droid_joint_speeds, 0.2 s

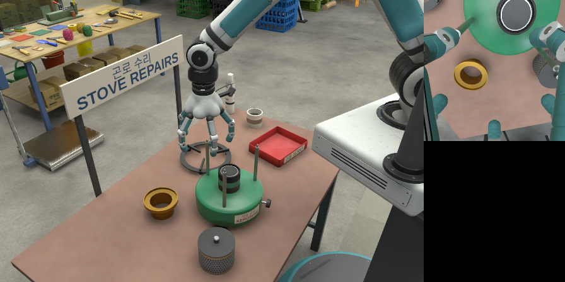R joints -49 27 108 0 44 -84, 396 388 927, 0 1 -100, -68 73 0, 121, tips 0 -69 147, 65 -21 146, 41 56 147, -40 55 147, -65 -22 147. Torso joints 678. Base. Camera -316 791 1476, 71 -42 -56, -52 -85 -2

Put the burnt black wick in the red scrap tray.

[0.13, -0.34, 0.64, 0.00, -0.27, -0.35, 0.23, 0.000, 0.000, 0.000, 0.000, 0.000, 0.000, 0.000, 0.000, 0.000, 0.000, 0.000, 0.000, 0.000, 0.000, 0.000, 0.000, 0.000, 0.000, 0.00]
